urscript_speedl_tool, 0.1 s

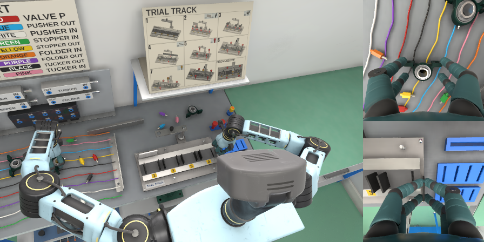R 347 1042 511, 1 100 -1, 95 0 31, 0, tips 18 -6 130, 19 7 130, -19 6 130, -19 -7 130. L -386 1052 411, -16 98 -13, -64 0 77, 64, tips 19 40 131, 19 -40 131, -19 -40 131, -19 40 131. Base. Camera 1107, 13 84 52, 99 -15 0

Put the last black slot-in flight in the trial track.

speedl(in_tool([0.000, 0.000, 0.000, 0.00, 0.00, 0.00]), a=5) # right
rq_move(255) # right
set_thumb([0.000, 0.000, 0.000]) # right
set_index([0.000, 0.000, 0.000]) # right
set_middle([0.000, 0.000, 0.000]) # right
set_ring([0.000, 0.000, 0.000]) # right
speedl(in_tool([0.000, 0.000, 0.000, 0.00, 0.00, 0.00]), a=5) # left
rq_move(109) # left
set_thumb([0.000, 0.000, 0.000]) # left
set_index([0.000, 0.000, 0.000]) # left
set_middle([0.000, 0.000, 0.000]) # left
set_ring([0.000, 0.000, 0.000]) # left
set_base([0.000, 0.000, 0.00])
